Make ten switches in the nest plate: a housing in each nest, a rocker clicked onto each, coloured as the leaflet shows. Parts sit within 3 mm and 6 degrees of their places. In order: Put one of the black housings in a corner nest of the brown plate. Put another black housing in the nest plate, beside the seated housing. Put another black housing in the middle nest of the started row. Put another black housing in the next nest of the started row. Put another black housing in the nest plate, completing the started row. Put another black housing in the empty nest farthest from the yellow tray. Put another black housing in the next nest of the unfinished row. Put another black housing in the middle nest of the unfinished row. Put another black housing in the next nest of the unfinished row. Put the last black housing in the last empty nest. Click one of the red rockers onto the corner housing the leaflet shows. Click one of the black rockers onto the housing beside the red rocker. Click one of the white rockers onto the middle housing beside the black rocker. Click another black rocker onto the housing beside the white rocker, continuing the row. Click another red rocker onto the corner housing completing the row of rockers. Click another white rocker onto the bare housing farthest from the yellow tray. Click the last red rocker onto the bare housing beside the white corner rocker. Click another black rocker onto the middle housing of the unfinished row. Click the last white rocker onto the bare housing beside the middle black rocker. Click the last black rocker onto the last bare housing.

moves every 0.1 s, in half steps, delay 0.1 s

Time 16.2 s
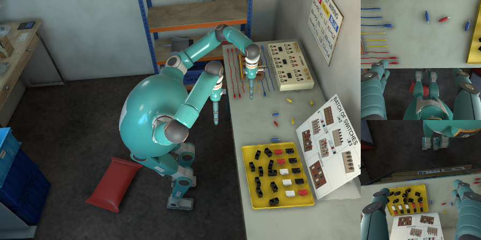C547 R512756497501600500508500600126t500425646i512574647m488574647e471723440 L563788563501600501492501400126t500575645i512426647m488426647e533743630

hold
B504497495
B515491482
B528482467
B539475454
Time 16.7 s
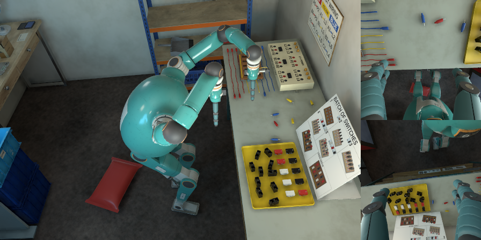C547 R512756493501600500511500599126t500425646i512574647m488574647e471723437 L566787557501600500489500401126t500575645i512426647m488426647e537743627

B543471448
B542472450
B534477459
B522485473
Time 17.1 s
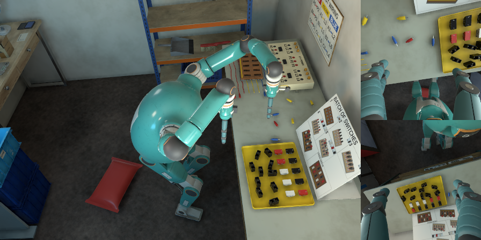C547 R521757467500600500526500597126t500425646i512574647m488574647e470723420 L583788523501600501474501403126t500575645i512426647m488426647e563743598

B509494488
hold
hold
hold
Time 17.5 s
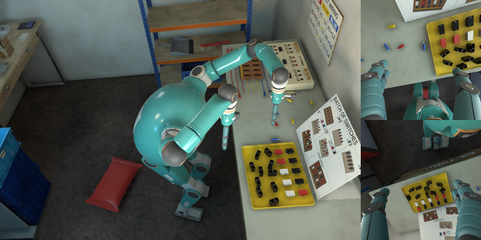C547 R521756462501600500529500596126t500425646i512574647m488574647e469723414 L585788516501600501471501404126t500575645i512426647m488426647e571743587

hold
hold
hold
Lt500499500i500501500m500501500
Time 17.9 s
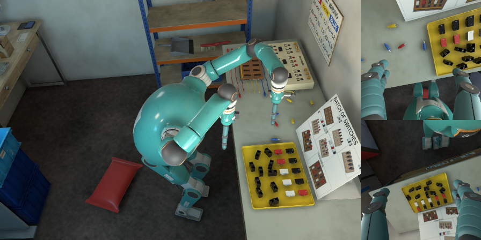C547 R521757462501600500529500596126t500425646i512574647m488574647e469723415 L585788516501600500471501404126t500575645i512426647m488426647e571743587

L497502495500494500500t500491500i500509500m500509500
L495506482500484500500t500488500i500512500m500512500
L488516459500464500500t500489500i500511500m500511500
L478526435500440500500t500491500i500511500m500511500
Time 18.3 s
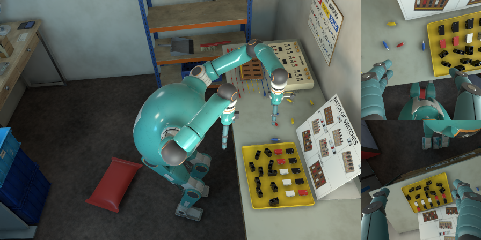C547 R521756462501600500529500596126t500425646i512574647m488574647e469723415 L584789513501600500480500402113t500566646i512436647m488436647e571743586

L470534414500420500500t500493500i500511500m500511500
L466538398500406500500t500494500i500511500m500511500
L463540393500400500500t500494500i500511500m500511500e483494401
L464540395500400500500t500494500i500511500m500511500e476496400
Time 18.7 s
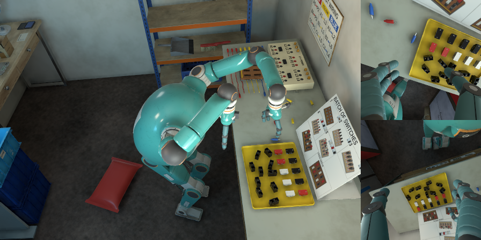C547 R521756462500600500529500596126t500425646i512574647m488574647e469723415 L578796494500600501539500408092t500557646i512448647m488448647e570742570

L469534408498412501500t500493500i500511500m500511500
L474530423498426501500t500492500i500511500m500511500
L483518450499452498500t500491500i500512500m500512500
L492510475499476498500t500491500i500512500m500512500
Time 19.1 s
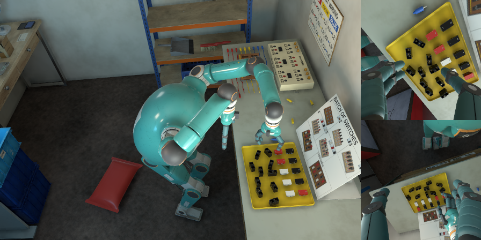C547 R521756462500600500529500596126t500425646i512574647m488574647e469723415 L572803475500600501585500447072t500549646i512460647m488460647e565743551

L498502492498490501500t500491500i500512500m500512500
Lt500491500i500507500m500507500
L500500500500500500500t500489500i500506500m500506500
Lt500488500i500504500m500504500
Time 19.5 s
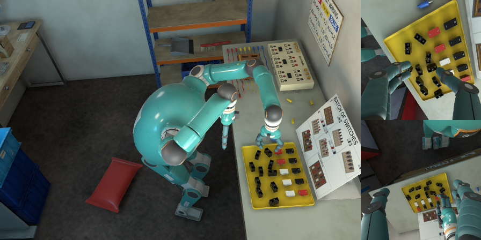C547 R521756462501600500529500596126t500425646i512574647m488574647e469723415 L571804474500600500588500453049t500538646i512472647m488472647e564743548

Li500501500m500501500
Lt500492498i500508498m500508498
Lt500496500i500501500m500501500
Lt500491497i500507498m500507498
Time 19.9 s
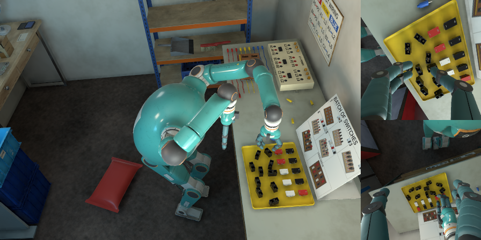C547 R521756462501600500529500596126t500425646i512574647m488574647e469723415 L571804473500600500588500453033t500527645i512477646m488477646e564743547

L500502500t500499500i500498500m500498500
L497506504i500498500m500498500
L496514509
L488534520t500501501i500498501m500498501
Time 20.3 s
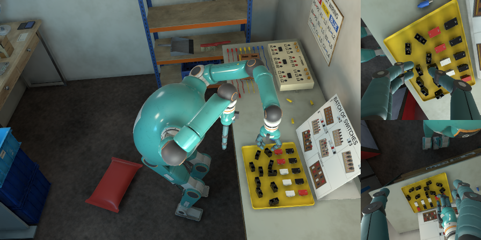C547 R521756462501600500529500596126t500425646i512574647m488574647e469723415 L571805474500600500588500453030t500524645i512477646m488477646e564743548

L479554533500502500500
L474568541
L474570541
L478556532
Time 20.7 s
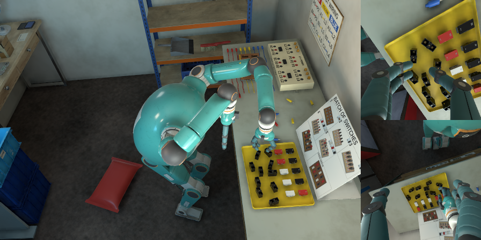C547 R521756462501600500529500596126t500425646i512574647m488574647e469723415 L566817481500600500588500452032t500525646i512476647m488476647e568746554

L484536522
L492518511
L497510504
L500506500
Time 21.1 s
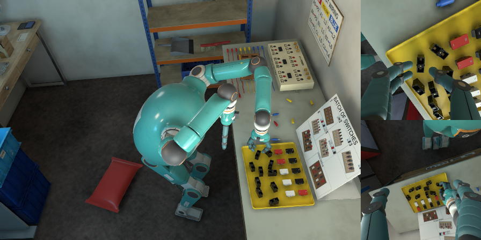C547 R521756462501600500529500596126t500425646i512574647m488574647e469723415 L563824485500600500588500452032t500525646i512476647m488476647e570748557

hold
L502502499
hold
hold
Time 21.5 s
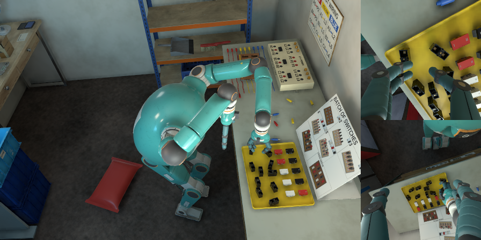C547 R521756462501600500529500596126t500425646i512574647m488574647e469723415 L564824485500600500588500452032t500525646i512476647m488476647e570749557

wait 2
L498498501
L498494501
L493494508500498500500
L485496519500494500500
L474498533500488500500e498480523
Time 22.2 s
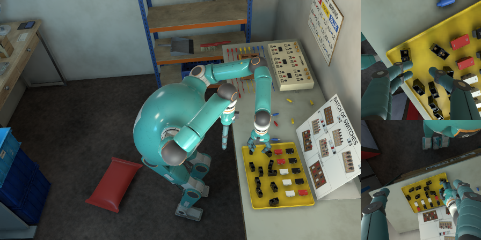C547 R521756462501600500529500596126t500425646i512574647m488574647e469723415 L563824486500600500588500452032t500525646i512476647m488476647e570748558

L467500541500484500500e497474529
L475502531500488500500e498482521
L488502513e500496509
L499504503
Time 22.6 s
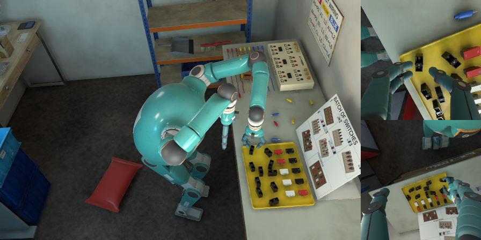C547 R521756462501600500529500596126t500425646i512574647m488574647e469723415 L557824493501600500592499461032t500525646i512476647m488476647e570744563

L500504500
L500504500
hold
hold
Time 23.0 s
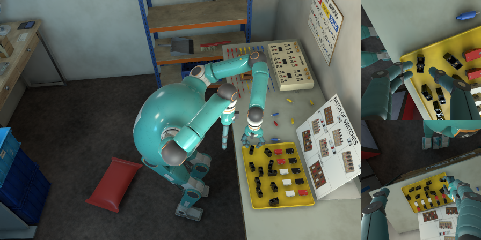C547 R521756462501600500529500596126t500425646i512574647m488574647e469723415 L557824493500600500592500461032t500525646i512476647m488476647e570744563

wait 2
L500506500
L500512500500498500500
L500518500
L500522500
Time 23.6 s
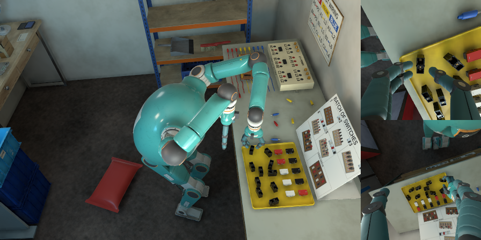C547 R521756462501600500529500596126t500425646i512574647m488574647e469723415 L557826493500600500592500461032t500525646i512476647m488476647e570745563

L500522500
L500518500t500496500i500505500m500505500
L500514500t500495500
L500510500t500495500i500505500m500505500
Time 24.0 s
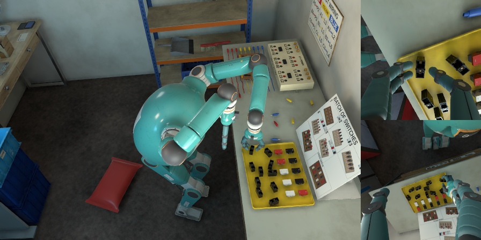C547 R521756462501600500529500596126t500425646i512574647m488574647e469723415 L557830493500600500592500462031t500524646i512476647m488476647e571747562

Lt500495500i500505500m500505500
Lt500493497i500506498m500506498
Lt500497500i500503500m500503500
Lt500491497i500507498m500507498
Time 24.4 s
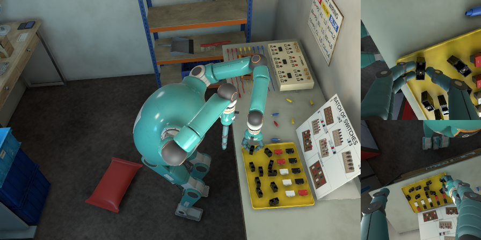C547 R521756462501600500529500596126t500425646i512574647m488574647e469723415 L557831493500600500592500462018t500518645i512483647m488483647e571748562

Lt500486495i500511496m500511496
L500494500t500484493i500513495m500513495
L500484500t500488495i500510496m500510496
L500470500t500489496i500509497m500509497
